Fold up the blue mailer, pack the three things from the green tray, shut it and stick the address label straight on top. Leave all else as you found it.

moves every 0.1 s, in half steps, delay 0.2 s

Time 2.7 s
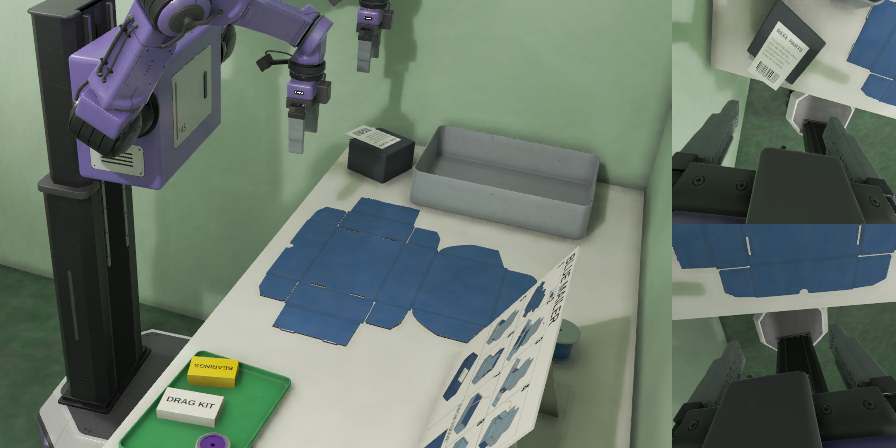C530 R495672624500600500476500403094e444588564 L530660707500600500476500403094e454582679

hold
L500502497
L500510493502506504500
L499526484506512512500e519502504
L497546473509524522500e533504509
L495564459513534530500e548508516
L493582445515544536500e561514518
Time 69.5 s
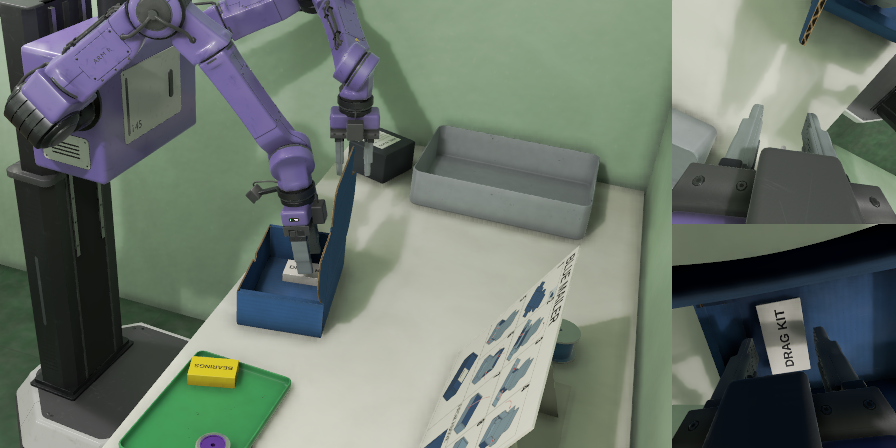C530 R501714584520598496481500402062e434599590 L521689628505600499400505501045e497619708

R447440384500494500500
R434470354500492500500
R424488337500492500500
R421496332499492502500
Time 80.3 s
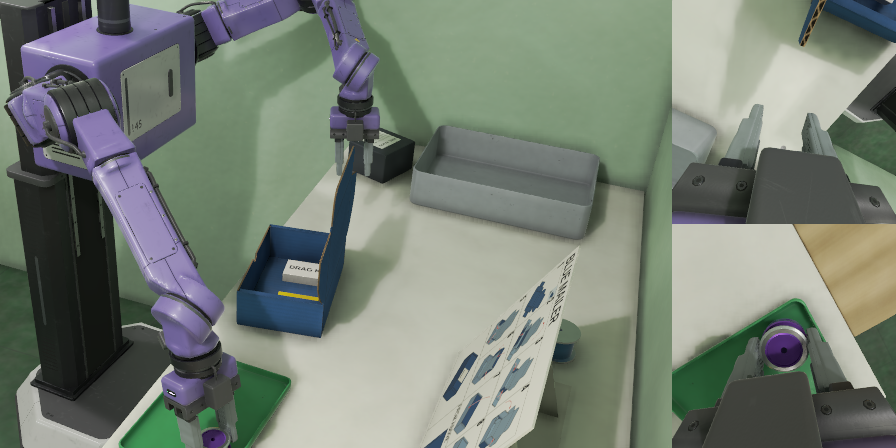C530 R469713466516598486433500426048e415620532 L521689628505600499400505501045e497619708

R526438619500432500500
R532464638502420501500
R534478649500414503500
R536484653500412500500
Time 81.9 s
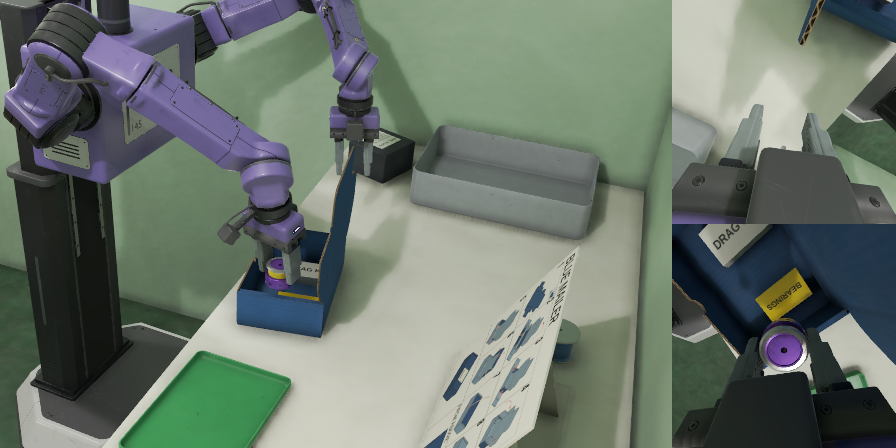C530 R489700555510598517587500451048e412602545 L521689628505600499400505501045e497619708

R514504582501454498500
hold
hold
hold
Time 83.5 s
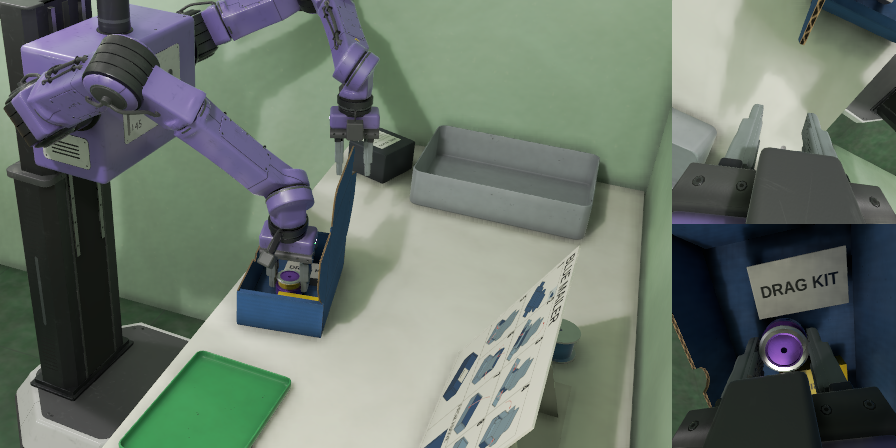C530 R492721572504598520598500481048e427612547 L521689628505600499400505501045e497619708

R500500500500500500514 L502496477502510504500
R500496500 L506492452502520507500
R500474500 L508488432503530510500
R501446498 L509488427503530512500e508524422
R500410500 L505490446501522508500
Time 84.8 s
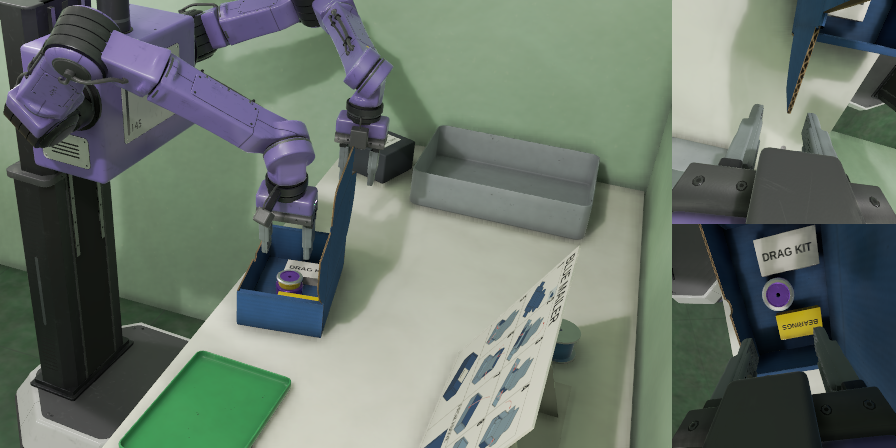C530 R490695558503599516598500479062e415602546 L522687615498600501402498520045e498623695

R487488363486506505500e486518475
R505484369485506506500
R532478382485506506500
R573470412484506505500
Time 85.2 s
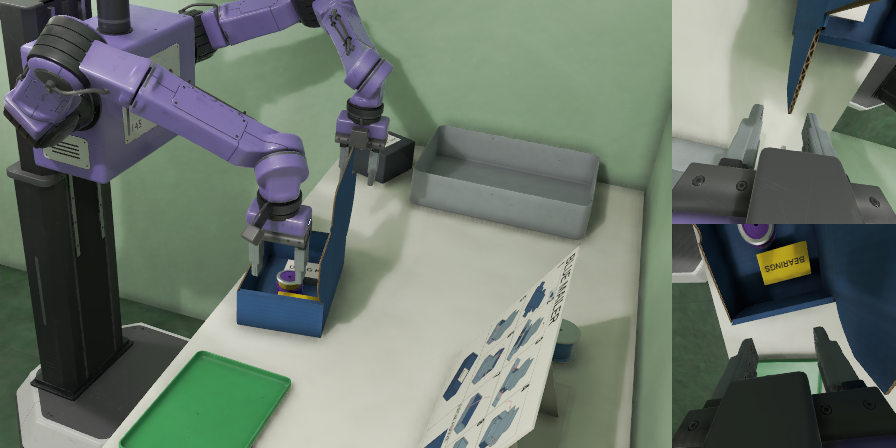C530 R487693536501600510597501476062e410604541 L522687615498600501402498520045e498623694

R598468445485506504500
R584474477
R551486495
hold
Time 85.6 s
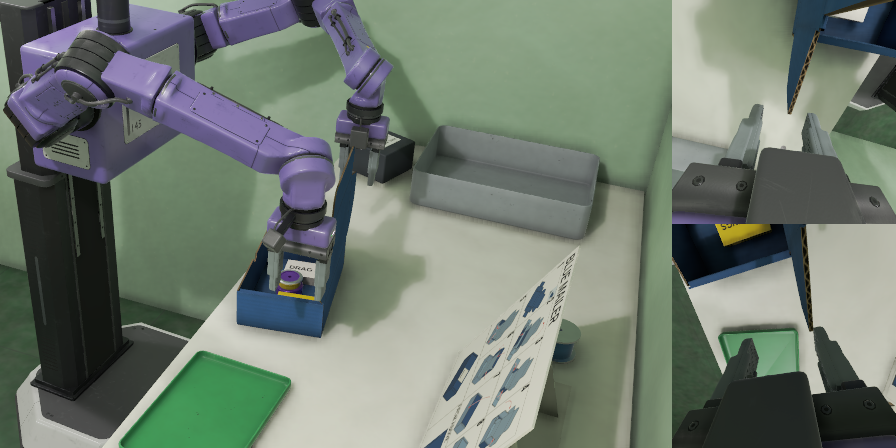C530 R498688521498600502596502472062e419610542 L522687615498600501402498520045e498623694

hold
hold
hold
R507500520500500500478 L496500482500498500496
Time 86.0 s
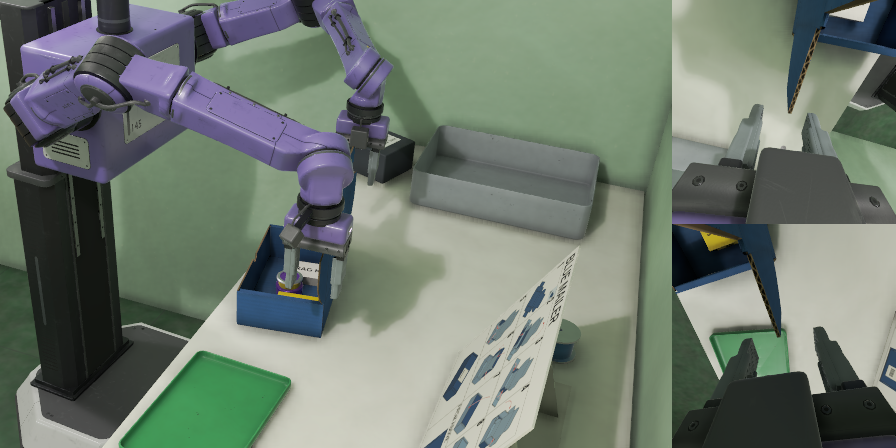C530 R502687521498600500596502472062e425612545 L522687615498600501402498520045e498623694

R511500538 L493500462
R515500554 L488500446500496500500
R515500554500502500500 L487500443498496499500
R510500540 L488500459
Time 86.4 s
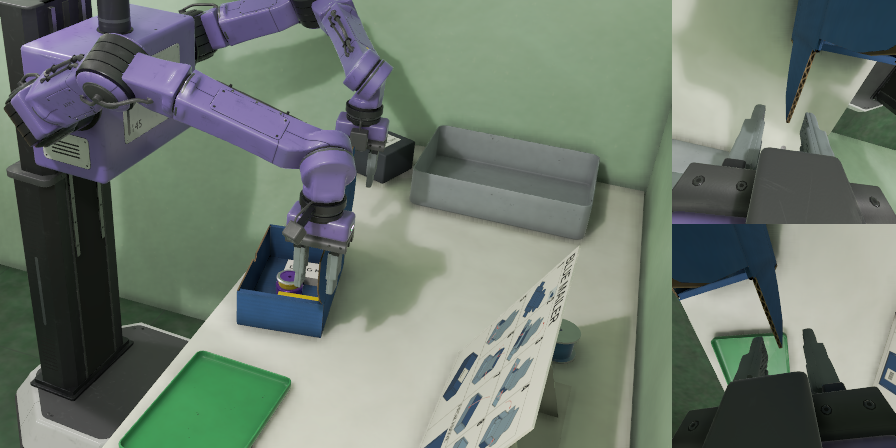C530 R503687526498600500596502472040e426611547 L521687611498600501402498519041e498623690

L494500478
hold
hold
R500500503
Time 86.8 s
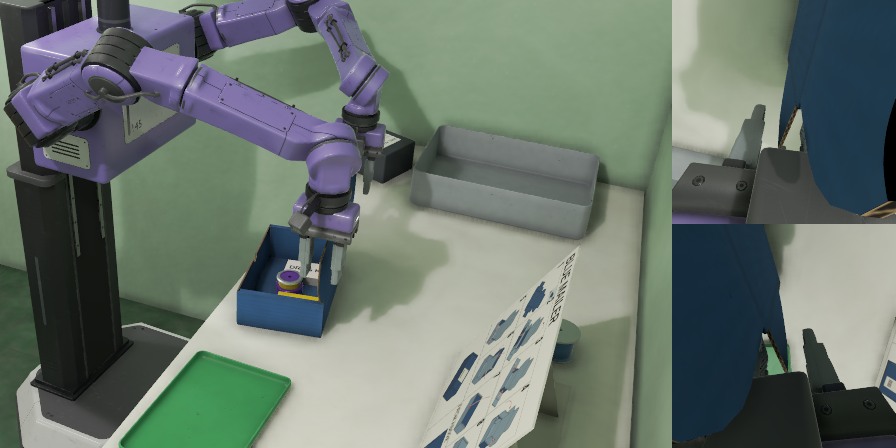C530 R505687531498600500596502471040e427610549 L520687606498600500402498517041e497623685

hold
hold
hold
L497498500
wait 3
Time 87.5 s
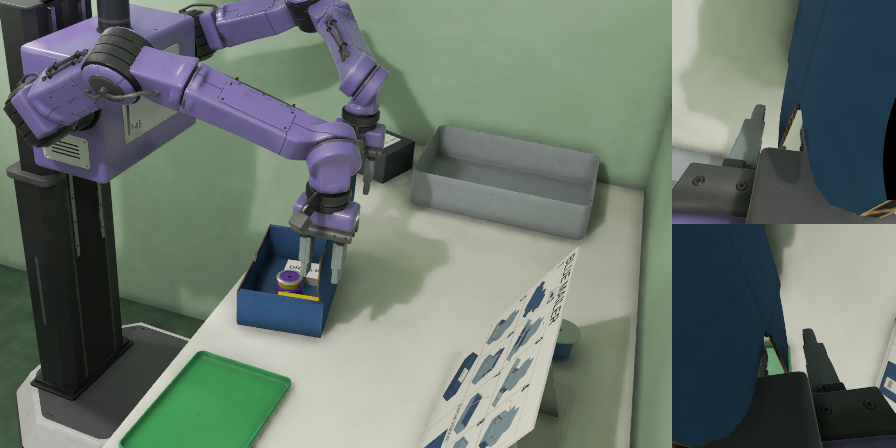C530 R505687531498600500596502471040e427610549 L520687606499600500402499518041e497623685

hold
R500500500500500500460 L500500500500500500460
hold
hold
hold
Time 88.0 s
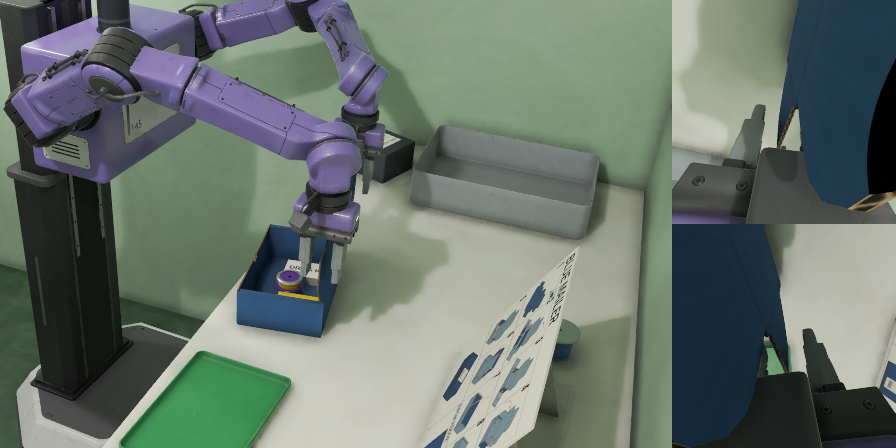C530 R505687531498600500596502471023e427610549 L520687606499600500402499518014e497622685

hold
hold
Le504510501
Le509520502
Le512528504
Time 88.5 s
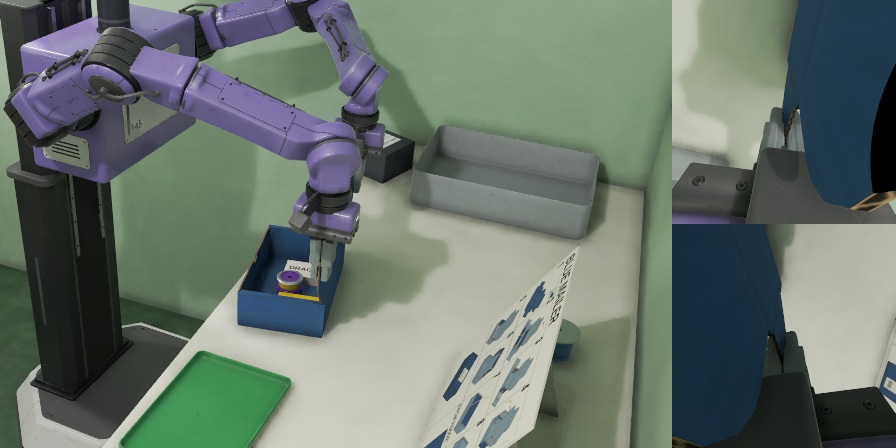C530 R505687531498600500596502471006e427610549 L520687606499600500402499517006e497623685

R498500503500510500500 L498500503500490500500
R494498508498526499500 L491500506502470501500
R489498514498544499500 L485500506503452500500
R486498519498554499500 L482500507503442500500
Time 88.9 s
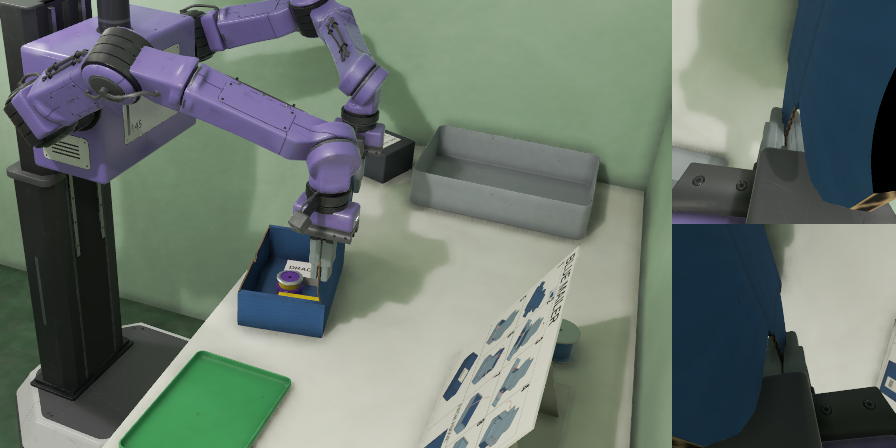C530 R504687531498600500594502467006e426610549 L519687606498600500401498513006e498625687

R486498522499558502500 L482500507503438500500e491476506
R488498523499558502500 L481500506502436501500e492478501
R491498526499558502500 L480500503502436501500e490478500
R490500527499558502500 L483500500502436501500e488476493
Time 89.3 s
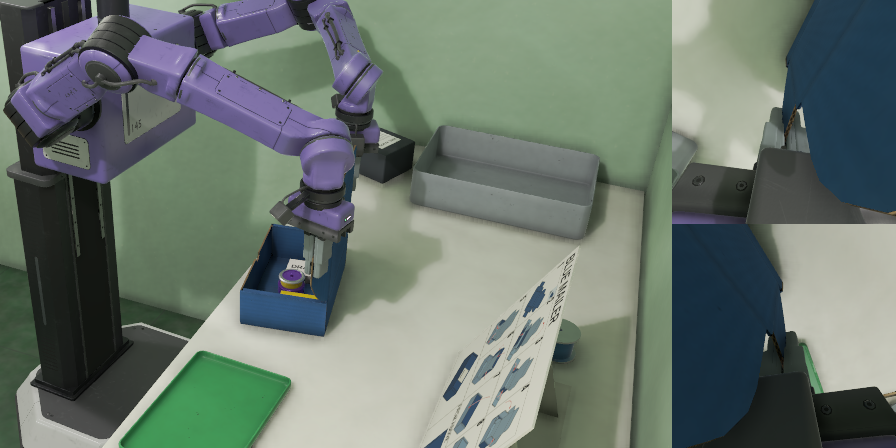C530 R502687534498600500580501440006e425606552 L516687607499600500402499480006e497621688

R491498528499560502500 L482500497503436500500e487476490
R493500530500560500500 L485500496503436500500
R496498529497558500500 L485500494502436501500
R497500530497558500500 L488500493502436501500
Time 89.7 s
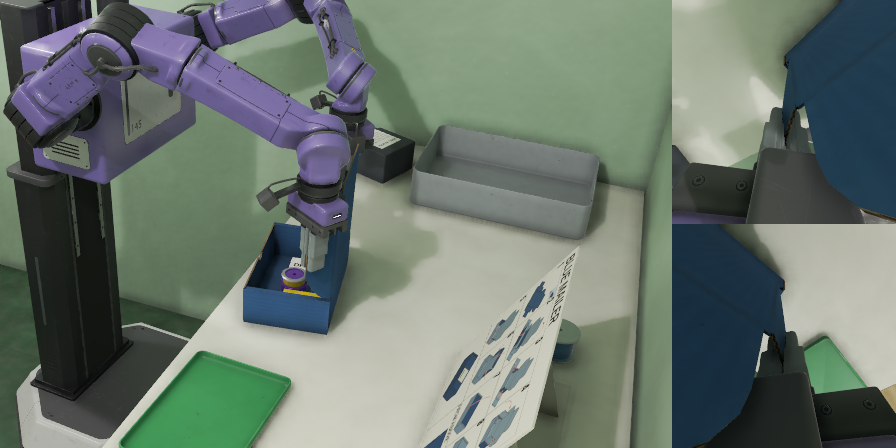C530 R501687538498600500559501420006e425603555 L514687607499600500413499451006e495619687

R499498532499558502500 L489500492502438501500
R501500533500558500500 L491500488503438500500
R502500534500558500500 L492500487502438501500e484484481
R505500534500558500500 L495500486502438501500e485488479
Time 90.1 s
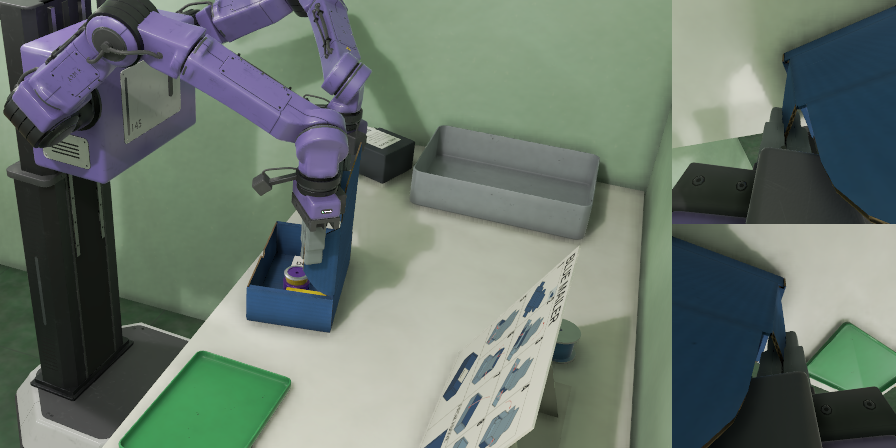C530 R501687543498600500526501404006e427599562 L512687605498600500439499421006e492613684

R507500535500558500500 L496500485500436500500e485488479
R509500534500558500500 L499500484500436500500e483488475
R509502534499552494500 L499504492499444494500e481480486
R505508536497540483500 L496510502496456482500
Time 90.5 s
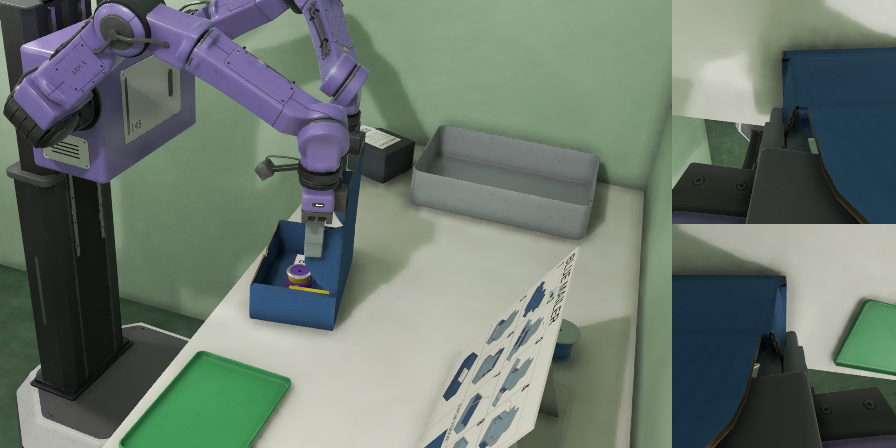C530 R501687548498600500498500400006e428598567 L511687603498600500466500406006e490612682

R503516540497526468500 L495518516494470468500
R498524543495512454500 L492526531492482454500e457440518
R497532545493502445500 L493532540492490444500e445434514
R500538547491498441500 L495538546491494441500
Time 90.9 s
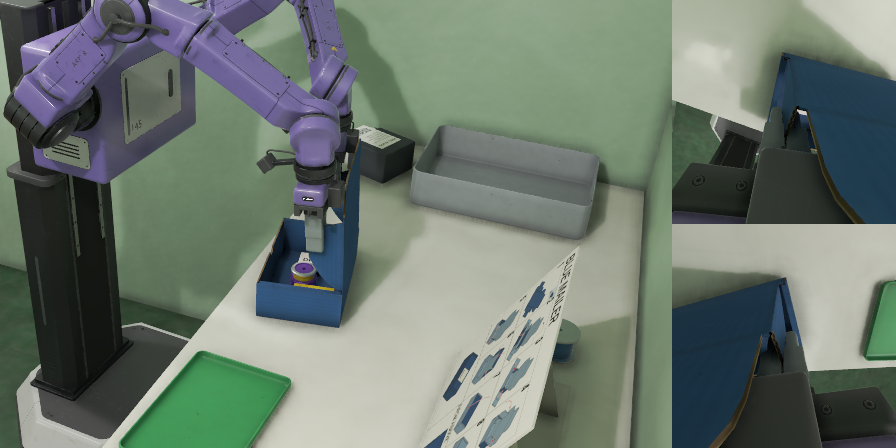C530 R503689555513599498475501403006e425593574 L510689604513599498491499400006e484604682

R504540545491494441500 L501540548492498440500
R508544543490490443500 L505542551495502439500e412446457
R511544538486484445500 L508542553500508440500e410460441
R514544535482480447500 L512544554504512441500e426480435
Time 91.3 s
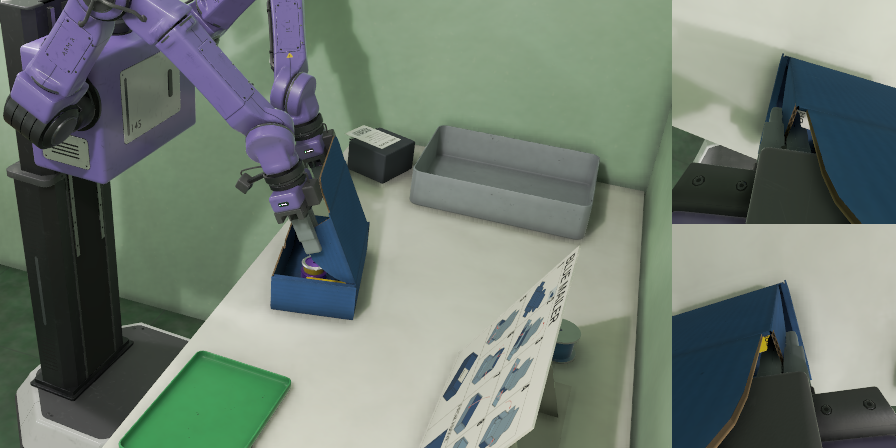C530 R503695562546588493478504403006e418588577 L510695612544589494492497400006e473594680

R513536527483482460500 L511534546504512451500e449496445
R510524517488488476500 L509522529504508468500
hold
hold
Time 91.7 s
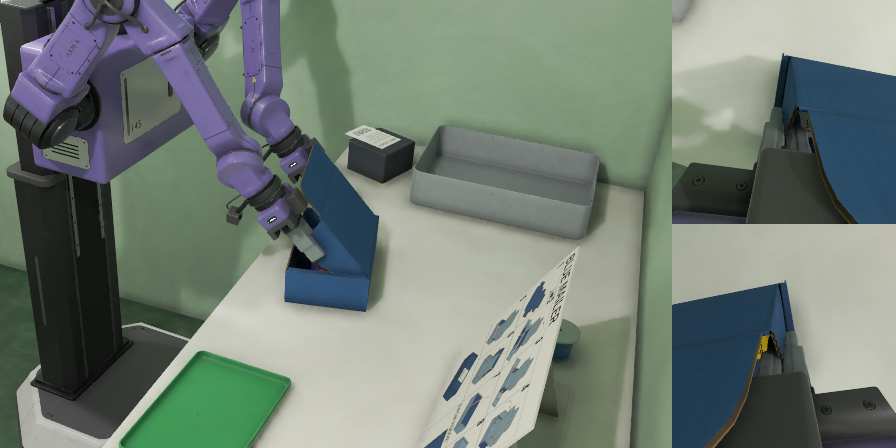C530 R505701567568573491488498401006e422590578 L512701619566574491485502401006e464592672

R500502500
hold
R500502500502500501510
hold
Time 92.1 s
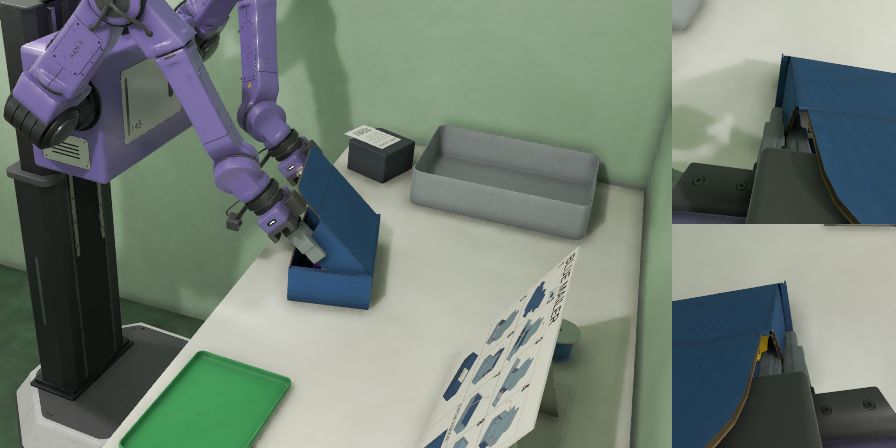C530 R505701567569572491489498401006e423591578 L512701620568573491485502401006e463592671

R497500500500500503500
R478502503501500508500
R455502504501500516500
R438506506502500521500
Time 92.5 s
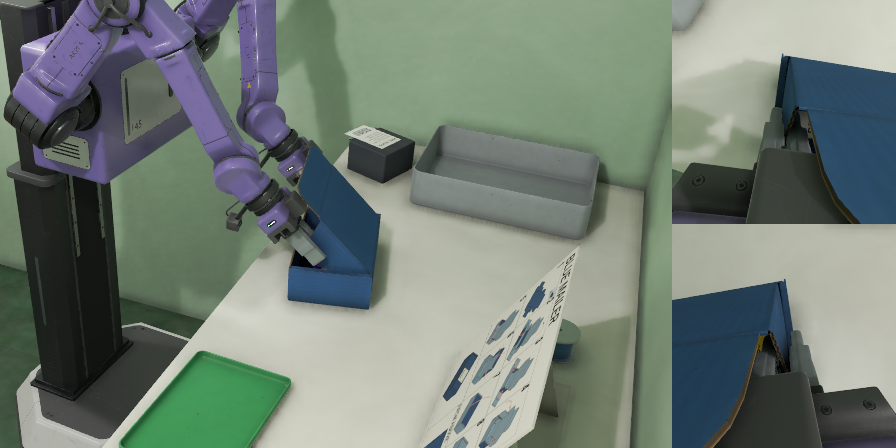C530 R505701567568573491489498401016e423590578 L512701620568573491485502401006e463592671

R433504500503500527500
R436498472504500535500
R446484442505498546500
R466456425501488553500
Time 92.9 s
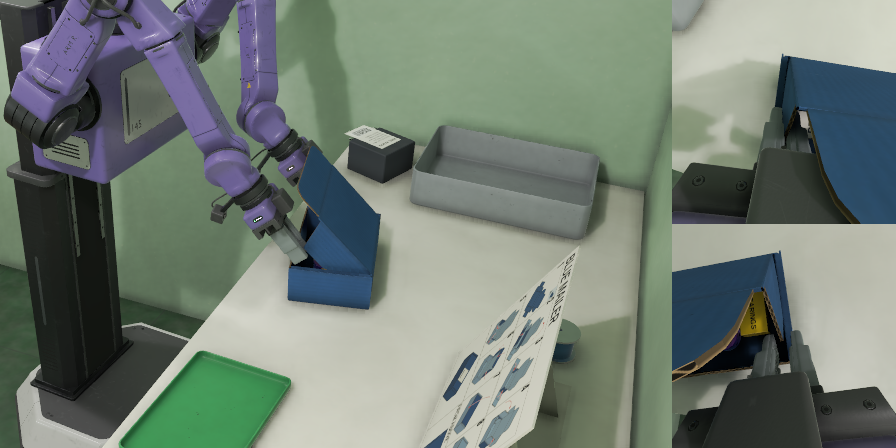C530 R495702567558581492489498401016e417587578 L512701620568573491485502401006e463592671

R481428429495472551500
R494402451486450542500
R499386477480434530500
R504376495478422523500
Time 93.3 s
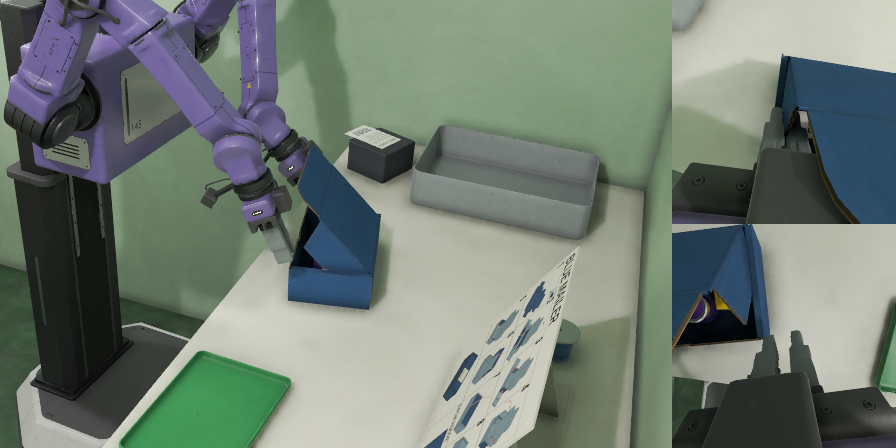C530 R490693556535594497503496400016e409585569 L512701619568573491485502401006e463592671

R505376506477416521500e459498467
R511388523479414519500e480504470
R516408542481414519500
R525438571486414519500
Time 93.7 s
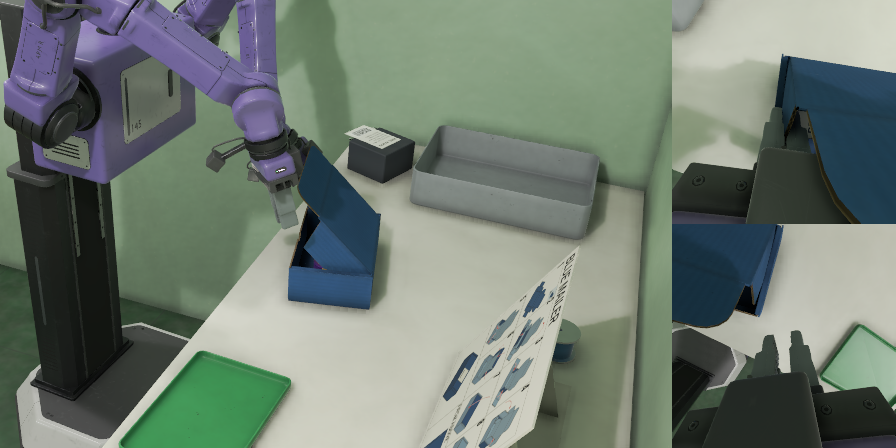C530 R490676556525597498541488410016e403585565 L512701619568572491485502401006e463592671

R531462595489414522500
R534478612492414524500
R538486617493416522500
R534500612495420521500
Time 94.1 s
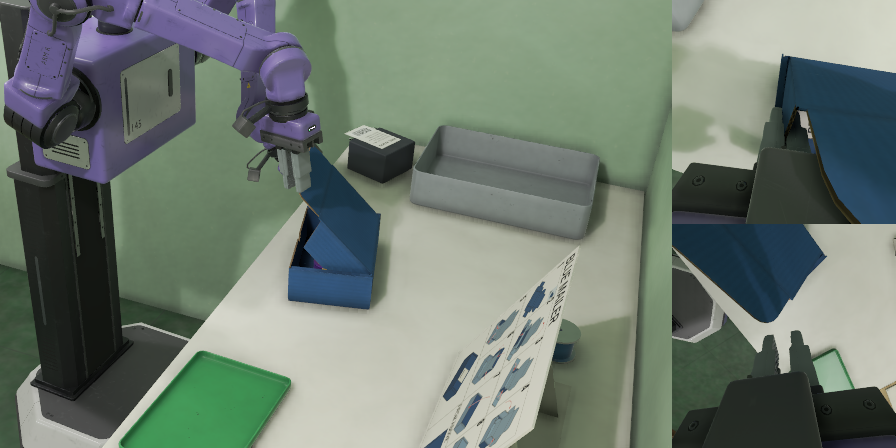C530 R495665570512599500583490445016e408587564 L512701619568573491485502401006e463592671

R529516599497430518500
R520536567498452513500
R510550537
R503542512
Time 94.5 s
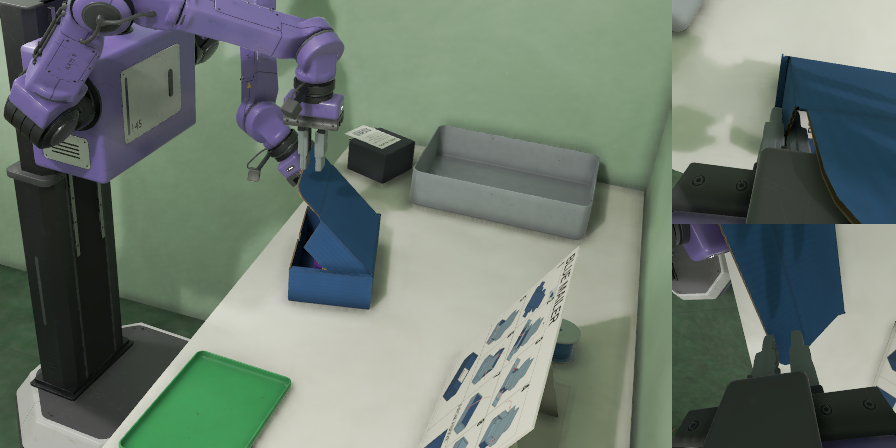C530 R501667586501600500599499483016e420592568 L512701620568573491485502401006e463592671

hold
hold
hold
hold
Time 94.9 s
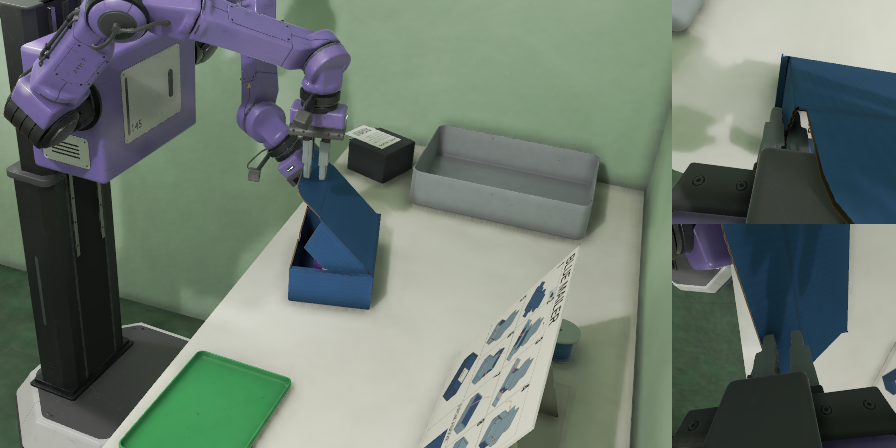C530 R501672588500600500599500487016e423593569 L512701620568572491485502401006e463592671

R492502501501500498484 L500498500498500499510
R484502501 L497498500
L478500503500500507500
R490500500500500500500 L455504507502500514500
L438506509502500521500
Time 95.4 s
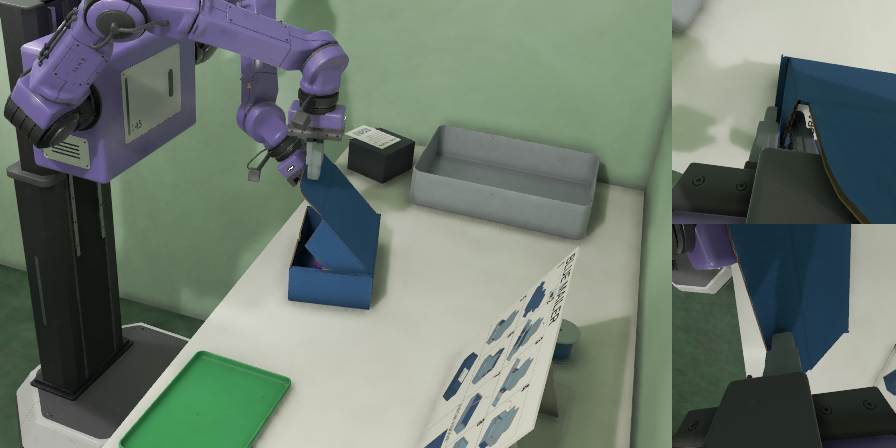C530 R500672588500600500599500487000e421592568 L512701620569572491485502401016e463592671

L435504517504500525500
R500500500 L446496542505500536500e535486581
L465486571507502548500e562492631
L502478588512514554500e590514674
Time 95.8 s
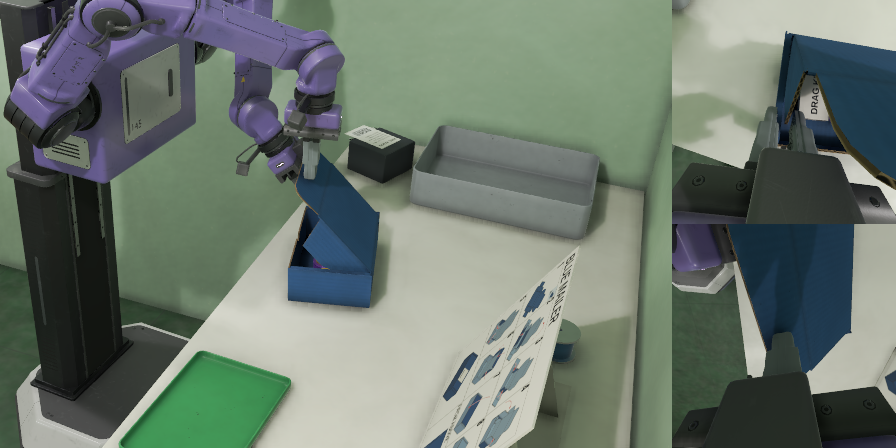C530 R499672588500600500599500487000e421592568 L503702622560580492485502401016e464590677

L542476588518528553500e600544684
L578484570521550545500
L601496548523566537500
L616508521521578528500
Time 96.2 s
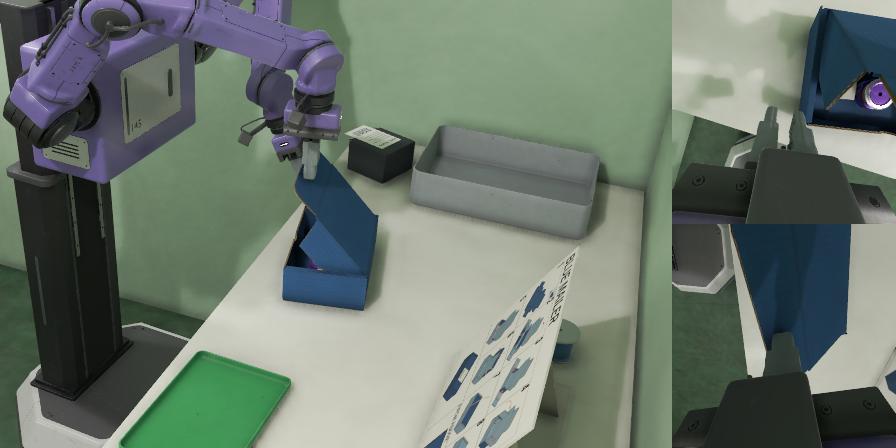C530 R499672588500600500599500487000e421592568 L504698634536593495475504403016e479594704

L620516499516584522500e577602534
L621524480511588518500e571604505
L621528468505590516500e565604483
L618530458503590517500e558604458
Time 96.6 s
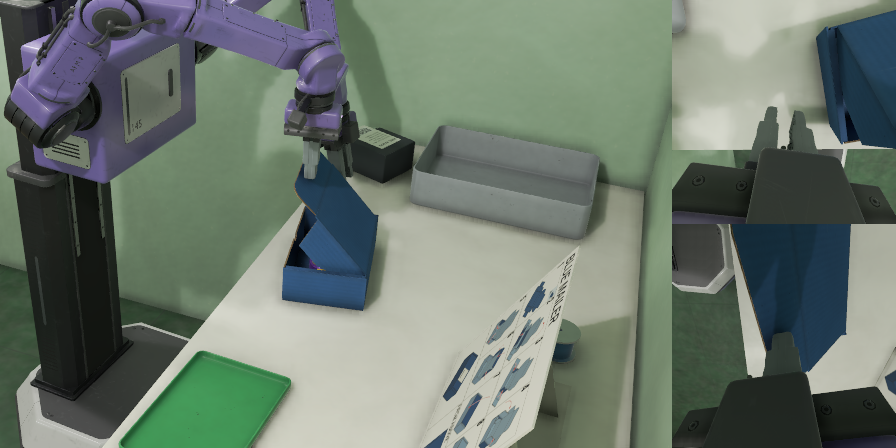C530 R499672588500600500599500487000e421592568 L522699637517598495437507423016e492610712

L611530448499590514500
L586530424496588509500
L555530402492584504500
L521526381488576499500
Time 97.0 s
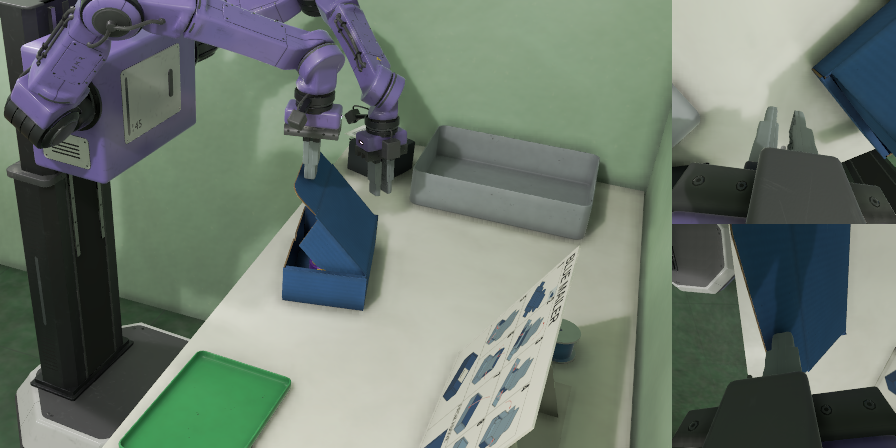C530 R499672588500600500599500487000e421592568 L538703631505600492410501457016e499623707

L495522369486566495500
L482518367488548493500e492550400
L478516369492530494500e480548396
L477514376495516496500
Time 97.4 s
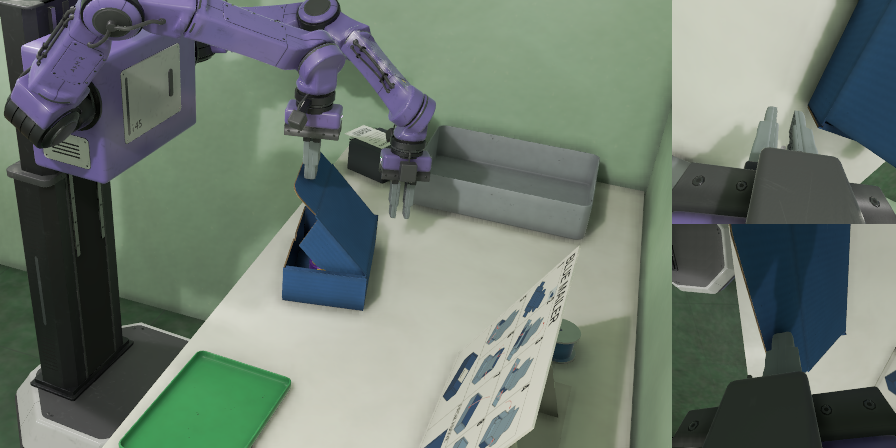C530 R499672588500600500599500487000e421592568 L544708612497599486400498503016e501637687

L478512385
L485508416
L490502450
hold
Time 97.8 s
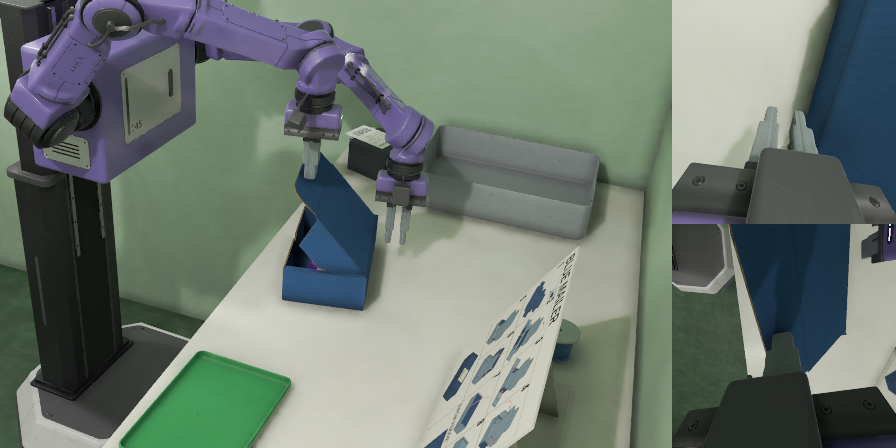C530 R499672588500600500599500487000e421592568 L541711594497599484401499513016e496644670

hold
hold
hold
hold
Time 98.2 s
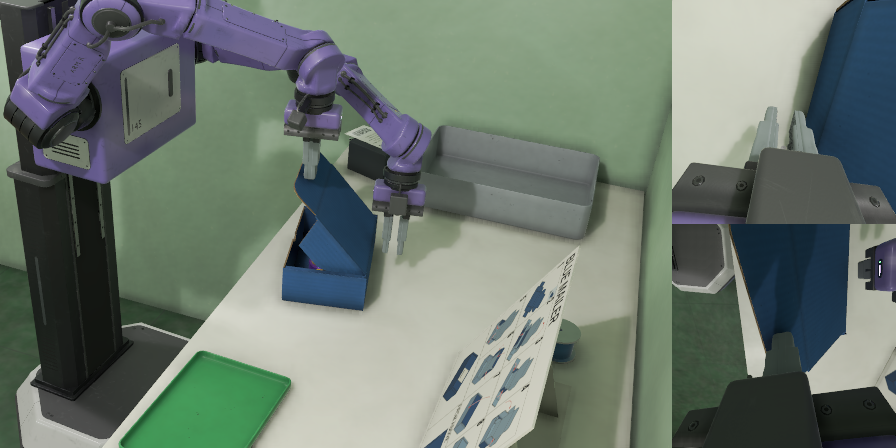C530 R499672588500600500599500487000e421592568 L540711590497599483401500513016e494645667

L484504485
L469508475
L460512470500502500500
L463514480
L474518488
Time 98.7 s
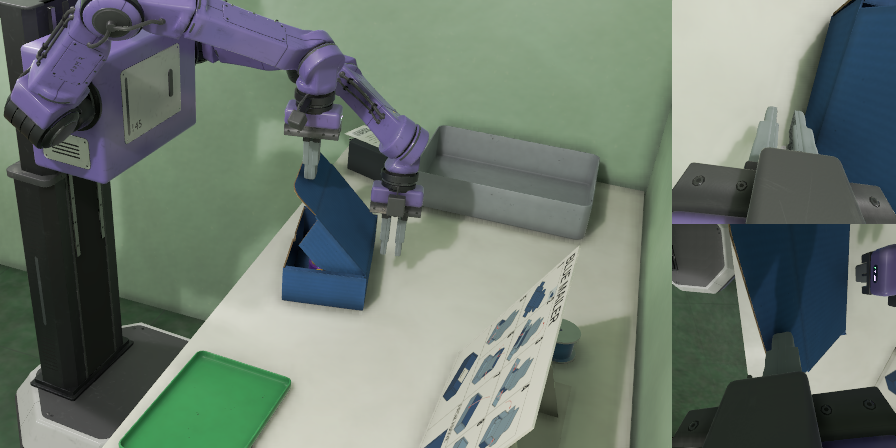C530 R499672588500600500599500487000e421592568 L538711588497599483401500513016e494645667

L485520496
hold
L496514499
hold
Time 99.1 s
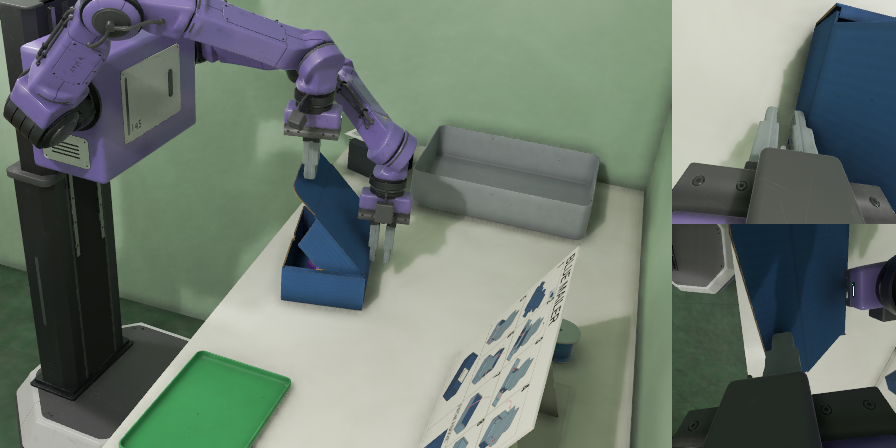C530 R499672588500600500599500487000e421592568 L534713586498598483401500514016e494644666

hold
hold
R474520501
R449538502500502500500
R430562503
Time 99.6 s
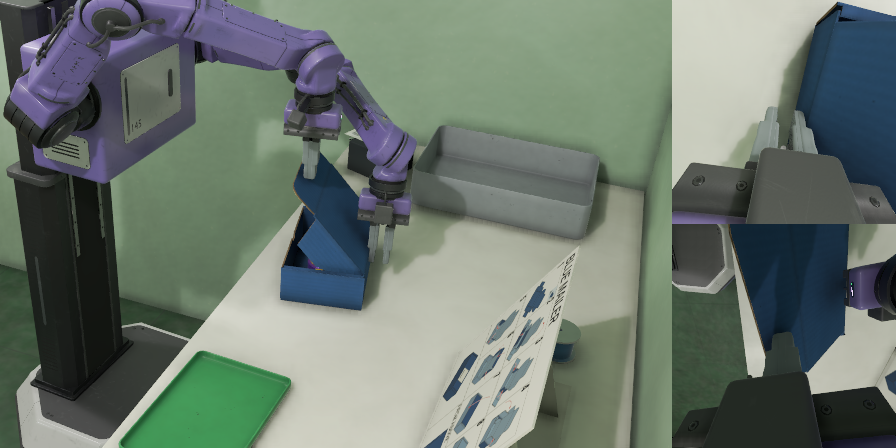C530 R499672588500600500599500487000e421592568 L534714586497599483401500514016e494644666

R432572504
R442584504
R452592504
R462598504
